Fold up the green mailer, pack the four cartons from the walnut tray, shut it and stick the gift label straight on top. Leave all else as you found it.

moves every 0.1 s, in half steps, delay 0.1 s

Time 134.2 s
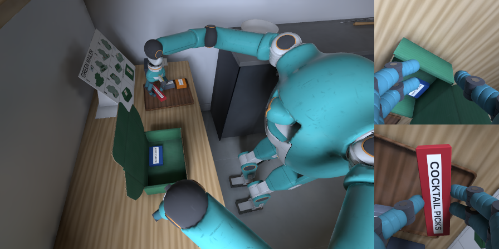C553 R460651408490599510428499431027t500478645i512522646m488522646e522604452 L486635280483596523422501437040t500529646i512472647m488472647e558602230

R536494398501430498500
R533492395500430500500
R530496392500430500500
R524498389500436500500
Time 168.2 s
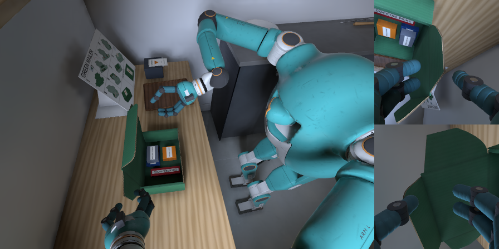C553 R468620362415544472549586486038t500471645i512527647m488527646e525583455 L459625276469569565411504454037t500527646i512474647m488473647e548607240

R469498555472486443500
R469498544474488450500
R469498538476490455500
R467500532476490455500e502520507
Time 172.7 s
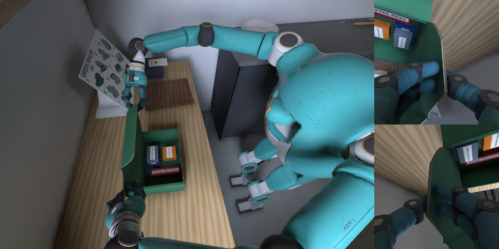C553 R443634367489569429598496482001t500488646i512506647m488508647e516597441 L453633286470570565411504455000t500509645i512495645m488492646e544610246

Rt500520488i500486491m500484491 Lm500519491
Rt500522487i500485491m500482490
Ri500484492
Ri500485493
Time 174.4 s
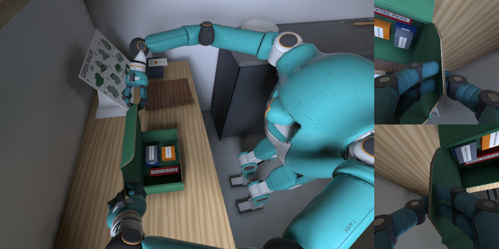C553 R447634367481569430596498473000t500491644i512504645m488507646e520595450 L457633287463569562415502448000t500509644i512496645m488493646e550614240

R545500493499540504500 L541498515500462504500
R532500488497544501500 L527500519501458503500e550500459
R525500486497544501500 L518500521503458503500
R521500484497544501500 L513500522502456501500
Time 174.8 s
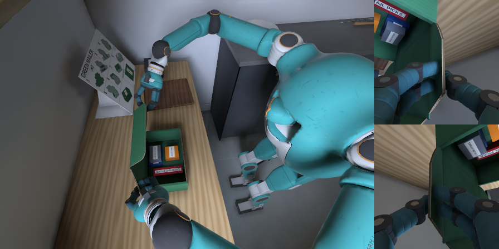C553 R453633366461568438585500447000t500491644i512504645m488506646e526587458 L463633289447568550431500428000t500509645i512496645m488493646e560615231

R520504480498544499500e498488495 L514502525502456501500
R518502479498544499500e488504485 L514500525501456503500
R519504477499548502500e478514473 L514504526499452502500
R522506476501552503500 L515506529499448502500
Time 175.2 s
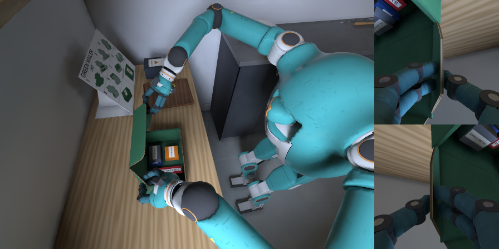C553 R457633364443567453564500423000t500491644i512504645m488506646e525586456 L466633292432567531458499409000t500509644i512496645m488493646e561615230

R521508474501554503500 L514508531499448502500
R517508472501554503500 L510508531499448502500
R514510473497554501500 L508508531502446501500
R512510473494554500500 L505510532506446502500
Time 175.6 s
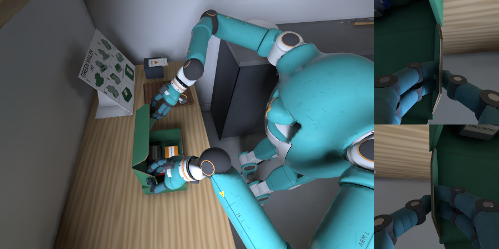C553 R462634358427565481525500403000t500491644i512505645m488506645e517589443 L469634298424565499500500400000t500509644i512495646m488494646e552618239

R512512474494554500500 L504512529507448503500
R513514477493552502500 L507514526507450503500
R519524488493536514500e484522441 L516522519503464514500
R526534499494518528500 L526532512500482528500
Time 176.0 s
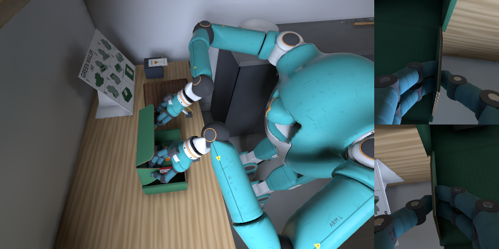C553 R465635354422563501494494400000t500491644i512505646m488506645e512593428 L471635303425563479531506405000t500508644i512495646m488494646e544623251

R532544506493506536500 L532542506497494537500
R532552506494502540500 L533550504496498539500
R528556506494502540500 L529556502495500541500
R522558504494502540500 L523558502495500541500
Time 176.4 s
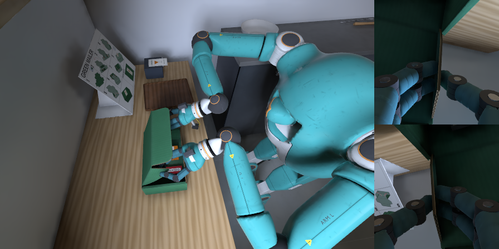C553 R472642355408539501493486401000t500491643i512505646m488506645e512604425 L478642304411539475532514406000t500508644i512495646m488494646e552634248

R518556504494502540500e505562470 L519556501496500539500t500480489i500517491m500517491
R515554506495502537500 L515552501495500537500
R507536503498502523500 L508536501496500522500
hold
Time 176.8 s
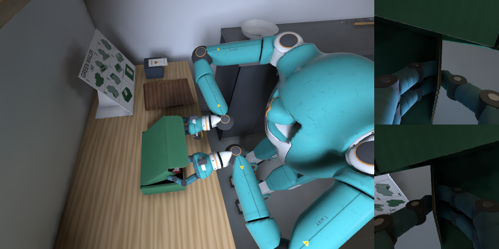C553 R476652356401511499498480402000t500491643i512505646m488506645e513615420 L482651305404511475526519406000t500508644i512495646m488494646e559643247

R497506503502502501500 L498506499500498500500
R497506503
hold
L496504499499500497500t500483492i500514493m500514494
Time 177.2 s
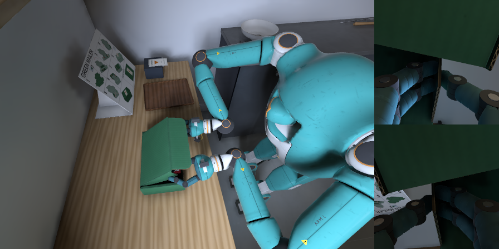C553 R476652356400509499499480402000t500491643i512505646m488506645e513615420 L483652305404509475526520406000t500508644i512495646m488494646e559643248

Lt500493497i500505498m500505498
Lt500501500i500499500m500499500
Lt500502500i500498500m500498500
Lt500503500i500497500m500497500
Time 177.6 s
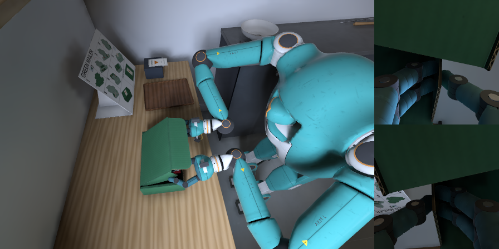C553 R476653355400509499499480402000t500491643i512505646m488506645e513615420 L482652304404510475526519406002t500512645i512493646m488492646e559643247

Rt500519490i500483491 L497502501t500503500i500496500m500496500
Lt500509500i500488500m500490500
Lt500510500
Lt500510500m500493501
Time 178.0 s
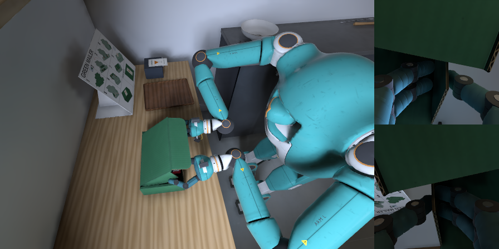C553 R476652355400509499499480402000t500491644i512505646m488506645e513615420 L482652305404510475527519406018t500520645i512485646m488485646e559643248

Lt500506500
Lt500500501
Lt500496500m500499500
hold
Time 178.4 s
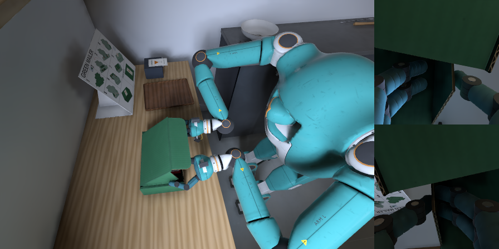C553 R476652356400509499499480402000t500491644i512505646m488506645e513615420 L482652305404510475527519406024t500522646i512481646m488481647e559643248

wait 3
Lt500499500
L497502501
hold
Lt500499500
hold
Lt500498500
L504500501
L525500507
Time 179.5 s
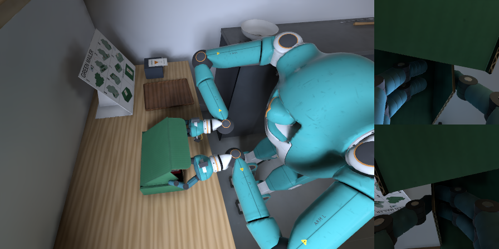C553 R476652356400509499499480402000t500491644i512505646m488506645e513615420 L482652305404510475527519406022t500521646i512481646m488481647e559643248

L550498514e507510503
L555494506t500498499
L547490488t500501499i500497500m500497500
L538490444500500500500t500511499i500488500m500488500
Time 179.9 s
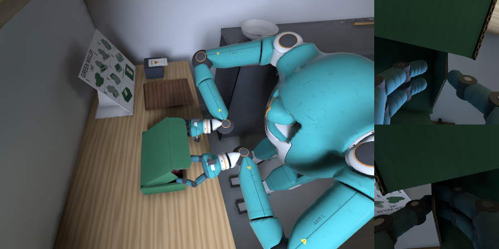C553 R476652356400509499499480402000t500491644i512505646m488506645e513615420 L492651306404510475526519406022t500520646i512481646m488481647e562645246

L532486403501502498500t500520500i500480500m500480500e561446405
L517484408506516489500t500523500i500477500m500477500e566410392
L499482440512528479500t500517500
Ri500483490m500484493 L485482460514534475500
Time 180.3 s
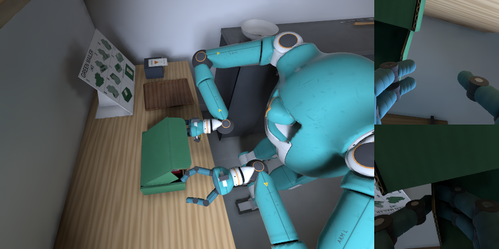C553 R476652355400509499499480402000t500491644i512505646m488506645e513615420 L497649290403516483520521404062t500540646i512461647m488461647e575628226

L477480466514538473500
L471482468515538471500t500501500
L466484472515536471500
L460486476512538473500
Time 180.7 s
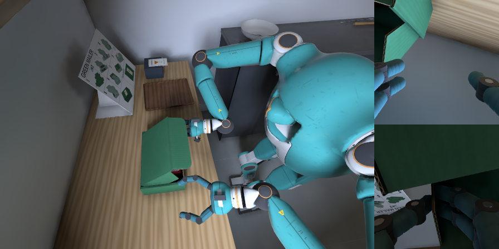C553 R476652356400509499499480402000t500491644i512505646m488506645e513615420 L492645283407536511499529404073t500546645i512455646m488455647e586602215

L458488480514538473500
L466490487512530479500
L474494495510520485500
L481498499507516488500
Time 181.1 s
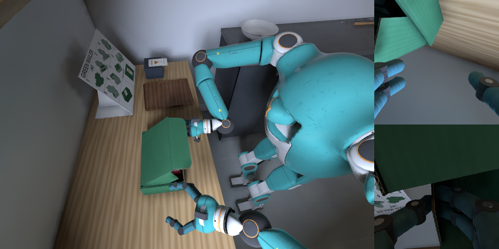C553 R476652356400509499499480402000t500491644i512505646m488506645e513615420 L485643280420548535483539409073t500546645i512455646m488455647e587590216

L481500499507516488500
L482502504506514489500
L481502510505512491500
L477502504
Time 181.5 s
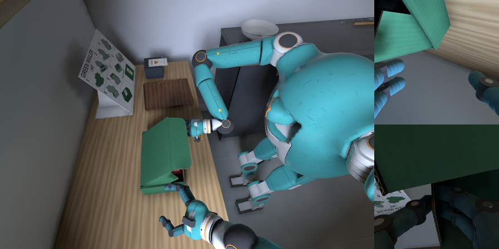C553 R476652356400509499499480402000t500491644i512505646m488506645e513615420 L480643281429552547476545414073t500546645i512455646m488455647e580580220

Re500500500 L473500498499502497500e477496511
L482504504502506494500
L485502505505510493500
L482500508505510493500
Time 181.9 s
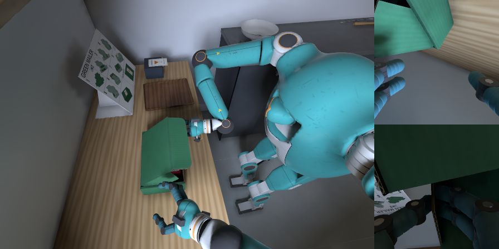C553 R476652356400509499499480402000t500491644i512505646m488506645e513615420 L476643281432554550475547415073t500546645i512455646m488455647e577584220

L464502523505514491500
L438506541509520486500
L424510555511524483500
L425510564510524485500
